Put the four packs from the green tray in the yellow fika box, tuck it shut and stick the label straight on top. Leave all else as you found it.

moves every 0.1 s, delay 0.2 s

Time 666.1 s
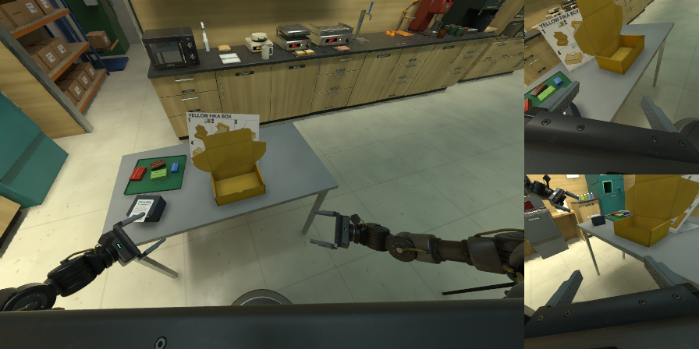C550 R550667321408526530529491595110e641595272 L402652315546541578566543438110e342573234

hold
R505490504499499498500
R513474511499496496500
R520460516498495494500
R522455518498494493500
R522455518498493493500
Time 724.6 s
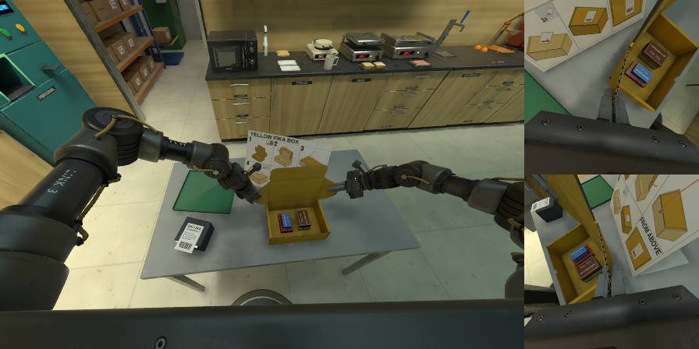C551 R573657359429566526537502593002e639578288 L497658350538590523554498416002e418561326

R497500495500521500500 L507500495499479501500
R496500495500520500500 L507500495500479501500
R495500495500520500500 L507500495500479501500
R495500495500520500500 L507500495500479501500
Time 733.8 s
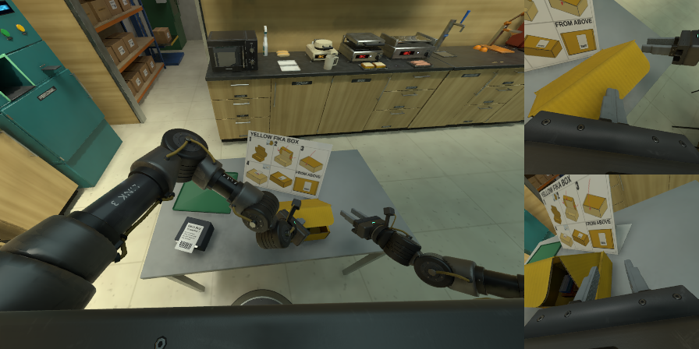C550 R588663337466549580594520527053e649591250 L537652319554569548566500425000e452573324

R476497543481493494500
R469501539481494493508
R462504535480495492500
R459507529480496492507e456503569
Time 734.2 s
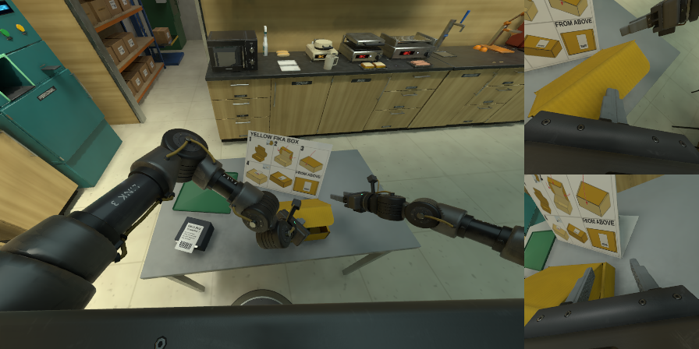C550 R581661356462569561592522531070e647587266 L537652319554569548566500425000e452573324

R454511523480497491500
R453514518481498490500
R452518512481500489500
R452520507482501489500
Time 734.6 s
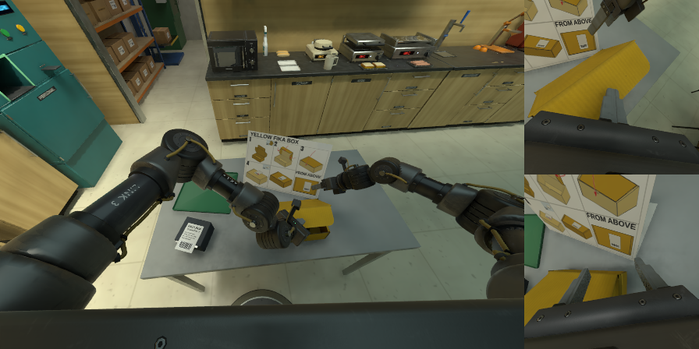C550 R564664367468586539593521530079e630589292 L537652319554569548566500425000e452573324

R453524502482502489500
R455528497483503489500
R459532493484505489500
R465534490485507489500
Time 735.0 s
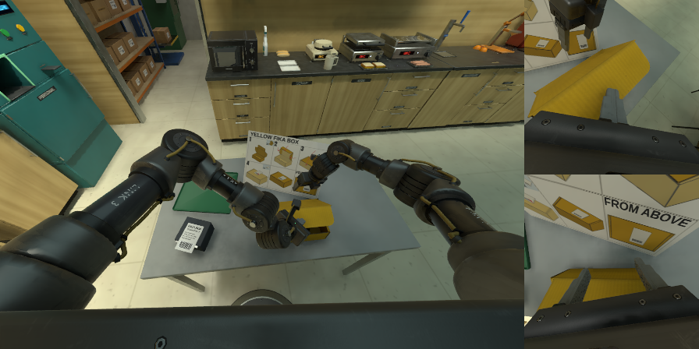C550 R546673370482597517596514524079e603590314 L537652319554569548566500425000e452573324

R477534489488508489500
R488530489492508490500
R496519492496505494500
hold
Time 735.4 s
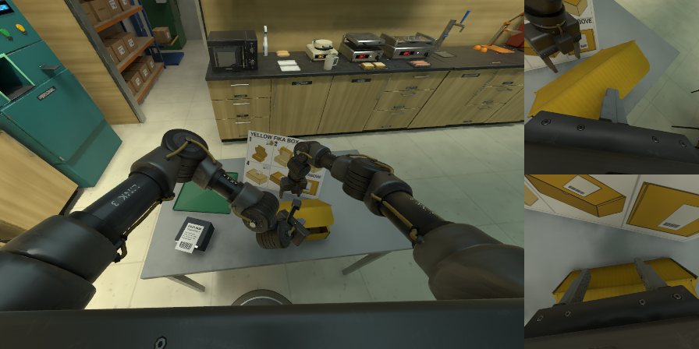C551 R534686366497600498599503513079e570592321 L538652319555569548566500425000e452573324

hold
hold
R501501494500501500500
R502501488
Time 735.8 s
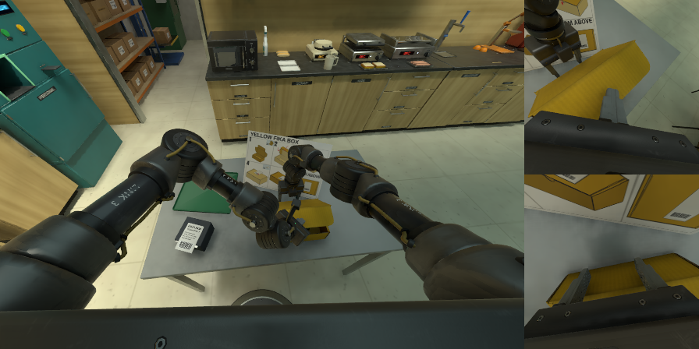C550 R533689365500600496599500510079e561593321 L537652319554569548566500425000e452573324

R503500489 L500504502500498500500
R502499495 L500508503500496500500
L499512504501495499500
L499515504500494499500
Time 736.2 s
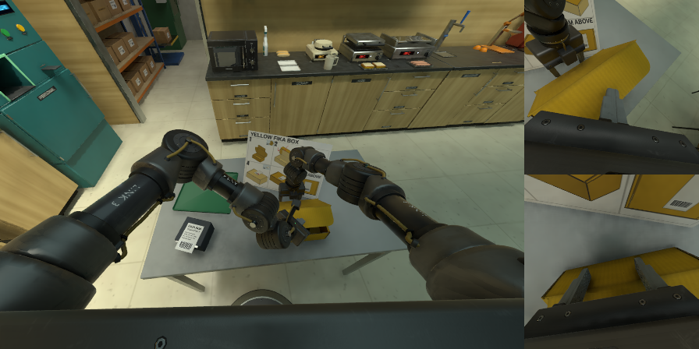C550 R533689361500600497600500509079e566595320 L537653319554569549567500426000e452573324

L499517504500493500500
L500518503500493500500
L500518502501493500500
L500518501501493500500
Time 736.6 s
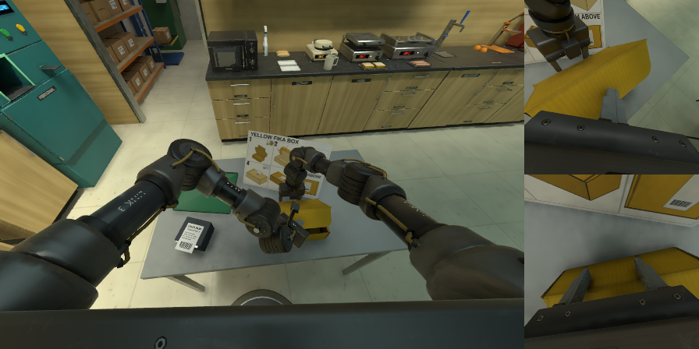C550 R533689361500600496600500509079e567595320 L537658320550568553573500432000e453579322

L500519500501492499500
L501519500501492499500
L501519500500494500500
R500501500 L500518500500496500500
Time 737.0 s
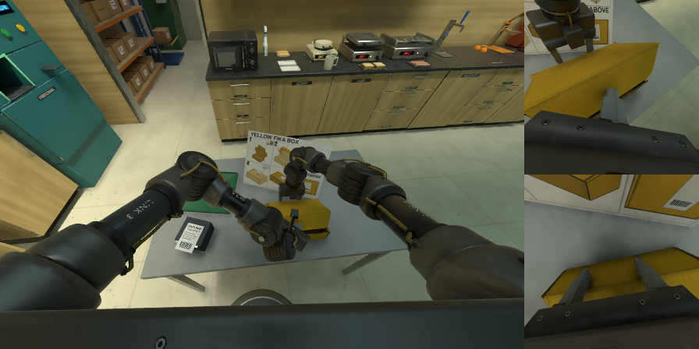C550 R533689361500600497600500509079e567595320 L537665320545567559579500439000e456586319

L500517500e504511494
L500516499e502511494
L500514498e501511494
L500514497e502509494
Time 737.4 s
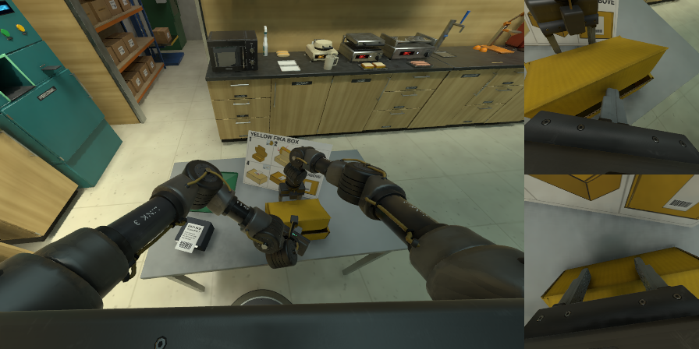C550 R533689361500600497600500509079e567595320 L538671319543567561582500443000e459591317

L500513496e502510494
L499510495e500509495
L494498490
R500499499 L486486484499499500500
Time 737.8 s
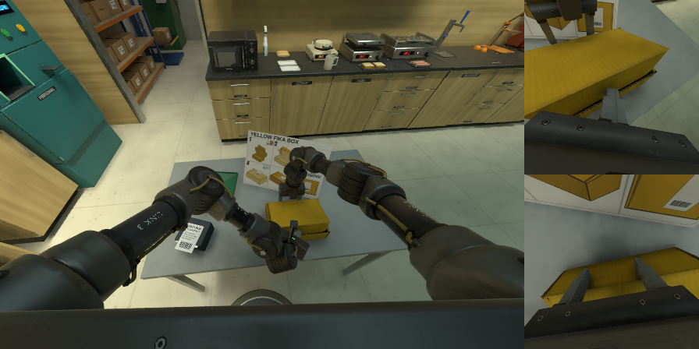C550 R533689361500600497600500509079e567595320 L538676317543567561582500443000e459594314

R499493501 L478483479493499496500
R499485502501500500494 L472488478487499493500
R500475499505500500500 L469493482485499492500
R501468494509500500500 L469496485486498492500
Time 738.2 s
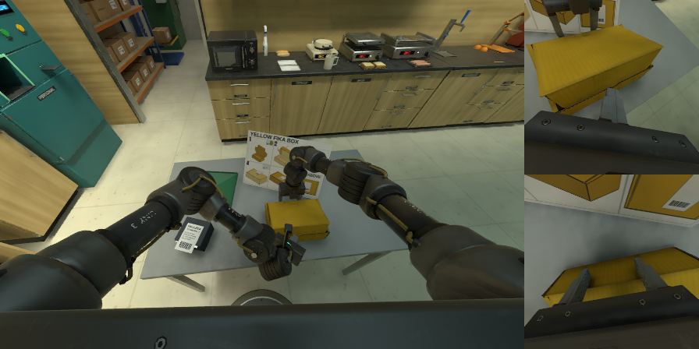C551 R533688361500600496600500509079e567595320 L531672310544569557582494444000e453596315

R504466487513500501475 L469498487487497492510e468485510
R506469474515501501500 L464498486487497491508e452496503
R508474461515501502467e548496489 L456498486486496489510e430511492
R507480452514500501500e540486494 L449499487486494488500e411523477
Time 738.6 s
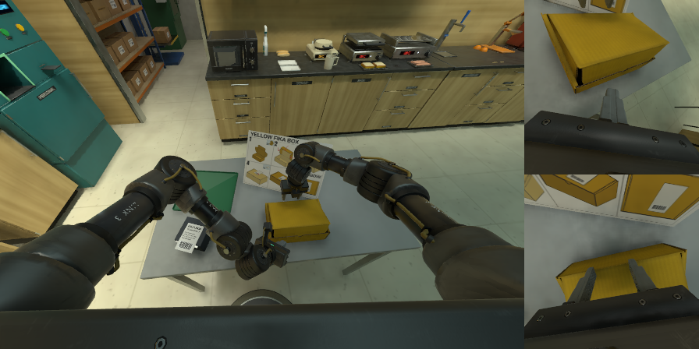C551 R534675358500599510600499509052e580593319 L519670304551574545582474449000e440590319

R507485450511499501500e529479500 L445500489486493487508e401527461
R506489456507499501500e516478504 L445501491487492486500e401522449
R506492466504500501500e507479507 L444503492487492486504e405514440
R504495482e501486505 L445504493488491487500e416505437
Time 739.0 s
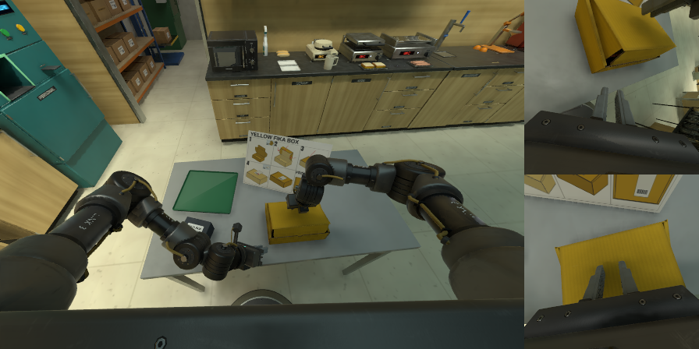C550 R537668340498596529600500509026e597589317 L499670299559573535580452463014e409597312

R503499493 L443505494488491487504e426496436
L443505495489490486500
L442506496490490486504
R500500500 L443506496490490486500
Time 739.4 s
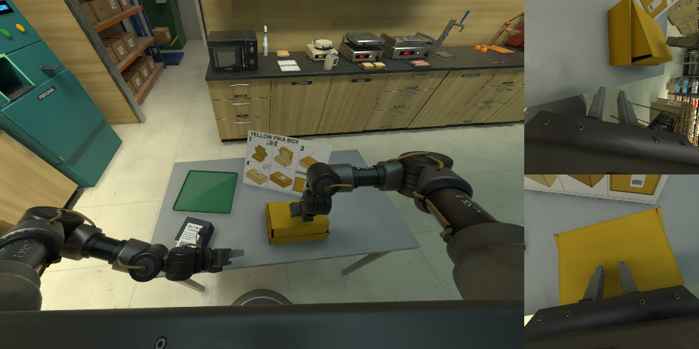C550 R538666333497595531600500509026e599583319 L476671297568567531573434483022e374599288

L444506497490489486504
L445507497491489486500
L445507499492489486504e482487471
L445508500493489485500e487491475
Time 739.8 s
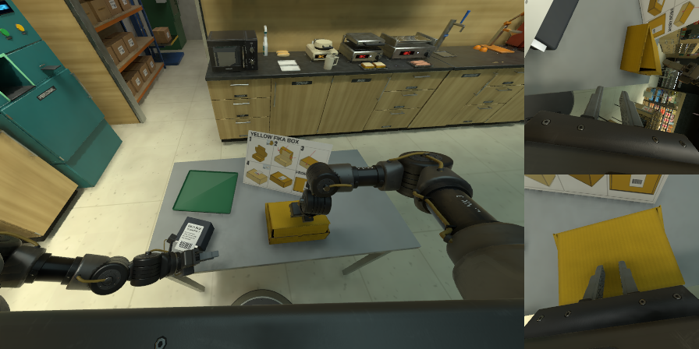C551 R538666333497595531600500509026e599583319 L453674295575557533560420503030e357591271

L447508500494488485500e491497477
L448508501495487485500e495505477
L451507502497488484500e500512479
L454507503499488484500e505520480
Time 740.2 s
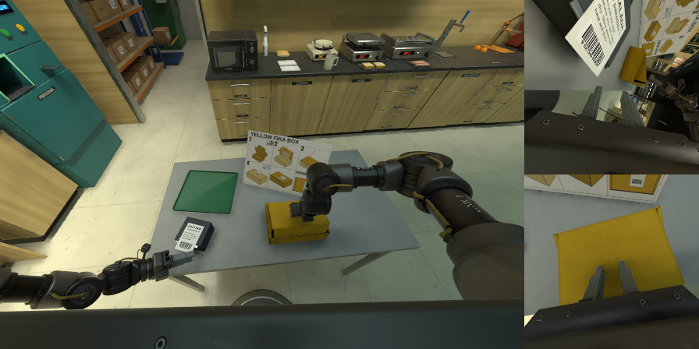C551 R538666333497595531600500509026e599583318 L431677295580545541540411520034e351587259

L459506503501488484500
L468505503505488485500
L478502503507490487500
L490501501506493492500
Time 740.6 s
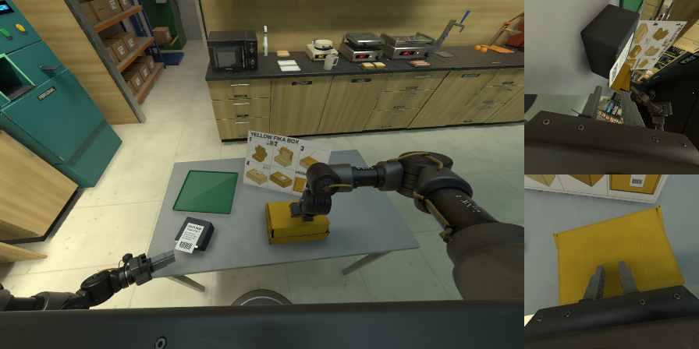C550 R538666333497595531600500509026e599584319 L413680297580528553516405525034e352594251

hold
hold
hold
hold
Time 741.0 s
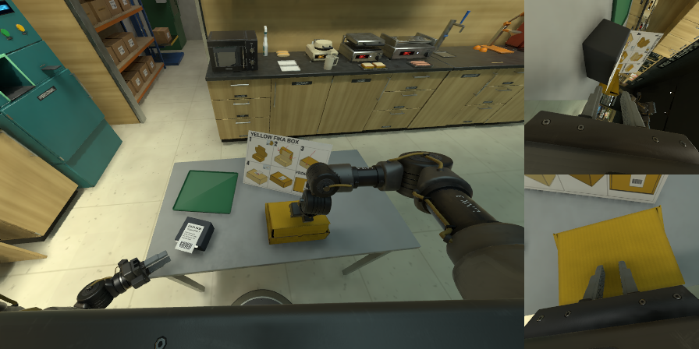C550 R538666333497595531600500509026e599584319 L409680297578517561505402520034e357605245

hold
R500507495e498499501 L500500500
R500514492500499500500e497500501
R500518492e498505499
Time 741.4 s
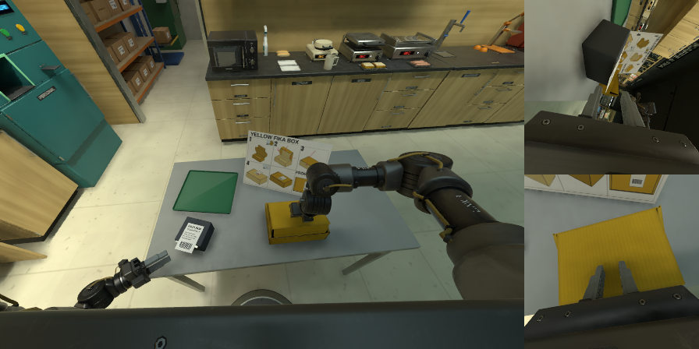C551 R538666333497595531600500509026e599584318 L409680297578517561505402520034e357605244

R500517494 L502500501
R501519494 L510501506500500499500
R501519495500500500500 L519502512500500499497
R501518496 L523503515
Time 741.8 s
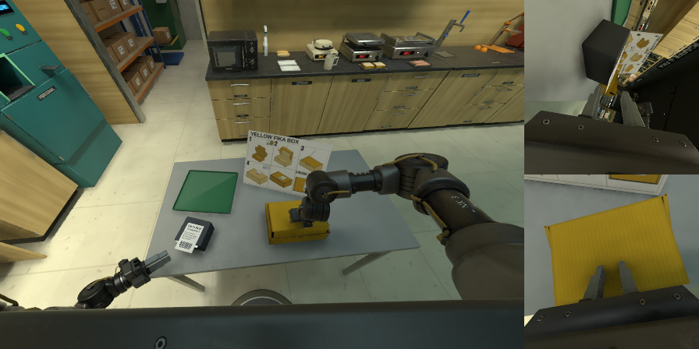C550 R538673331497595531600500510026e598585318 L410680297578517561505402520034e357605245

R501516498 L522504515
R501513499 L518504512499500500495
R500510499 L513502509
R500506499 L507501505
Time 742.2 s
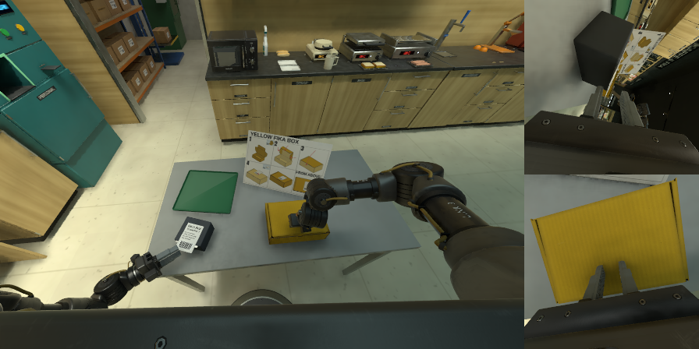C551 R539679329497595531600500510026e598590316 L418681303578516561504402520026e359607248

R500504500 L503500502
R500502500
hold
hold
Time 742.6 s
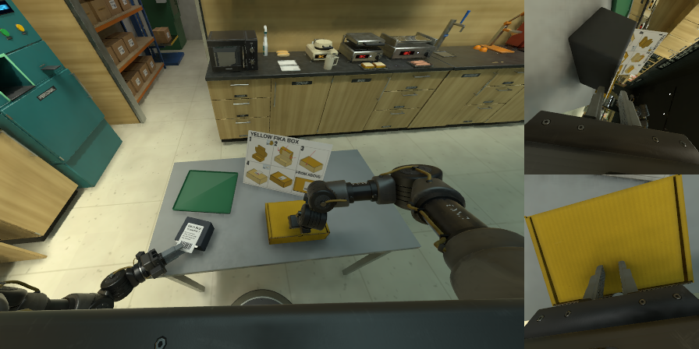C550 R539681329497595531600500510026e599591315 L421682305578516561504402521026e360608250

L500500501500500500474
hold
hold
hold
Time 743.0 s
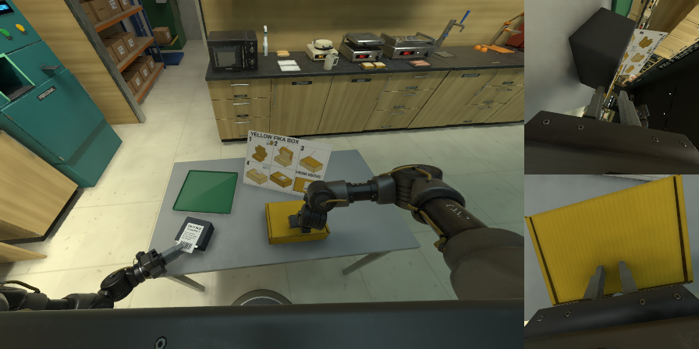C550 R539681329497595531600500510026e599591315 L421682305578516561504402521024e360607250

hold
hold
R500495501 L501495501
R501483504 L501487503
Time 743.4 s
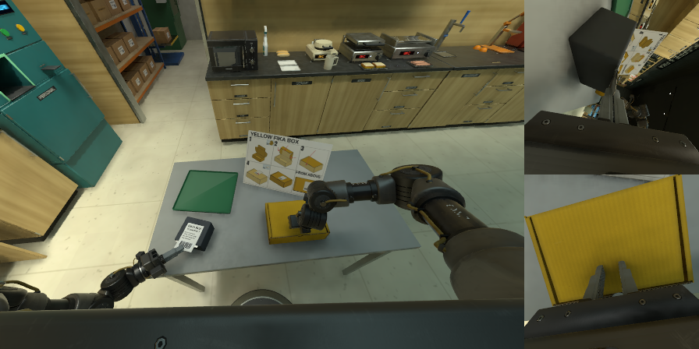C550 R539681329497595531600500510026e599591315 L421682305578516561504402520000e360608250

R502472514501500500500 L501479505
R504468528 L501475506
R506468541502500500500 L501472505e487476506
R507470548503500500500 L501470504
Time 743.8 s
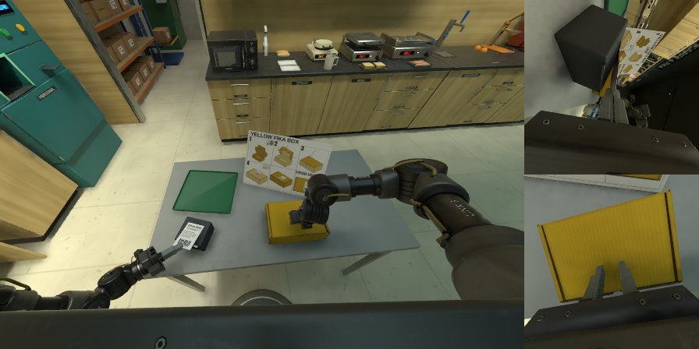C550 R539674333497595532600500510026e599588317 L421676306578516561504402520000e358604251

R506477540 L501475503
R504488521 L501486502
R501496505 L500496500
hold
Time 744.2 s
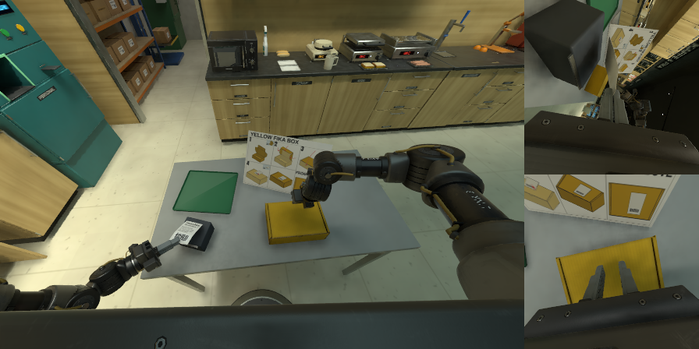C551 R541664349497594534600499510026e601578319 L421666308578516561504402521000e352594252

hold
R500500500 L522500505500499500500
L545499509499497500500
L560497511498496500500
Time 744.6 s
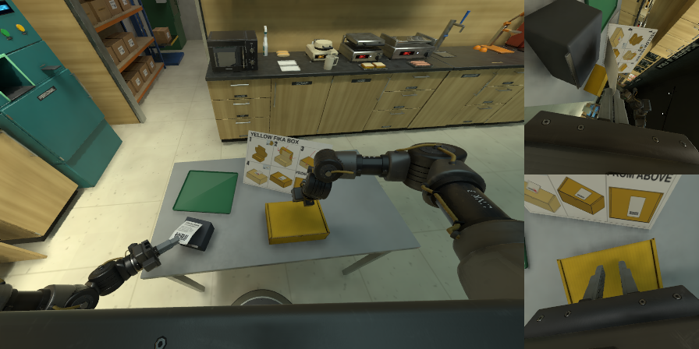C550 R542663349497594534600499510026e601578320 L421666308578516561504402521000e352593252

L558498510498496500500e517521517
L557498510498496500500e521524519
L557498510498496500500e525527519
L556498510498496501500e528527517
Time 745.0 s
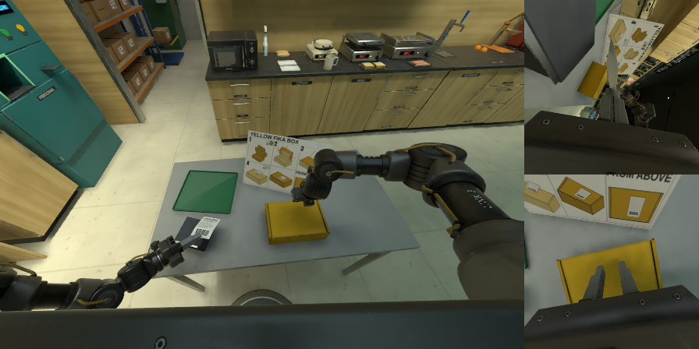C551 R542663349497594534600499510026e601577319 L444665312574517565503403523000e357600257

L557498510498496501500e532530516
L557498510498496500500e535530515
L558499511498496500500e540531515
L556498511498495500500e543529514
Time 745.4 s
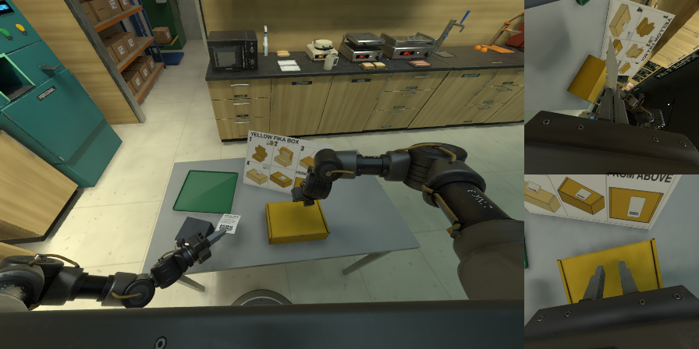C550 R542663349497594534600499510026e601577320 L467664316570520568502403525000e368611264

L556498510498495500500e546528513
L556498509498496500500
L556499510498496501500
L557498510498496501500
